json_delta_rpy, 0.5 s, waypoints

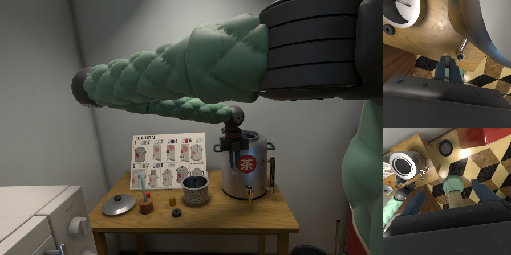R 687 1 705, 0 0 -100, 0 -100 0, 110. L 565 387 207, 0 0 -100, 30 -95 0, 10. Base. Camera -262 317 595, 93 27 -25, 26 -96 -8

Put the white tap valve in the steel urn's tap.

{"right": {"position": {"x": 0.3, "y": 0.1, "z": -0.3}}, "left": {"position": {"x": -0.1, "y": -58.4, "z": -43.4}, "rotation": {"roll": -0.1, "pitch": 0.0, "yaw": -0.1}, "grip": 0.00}}
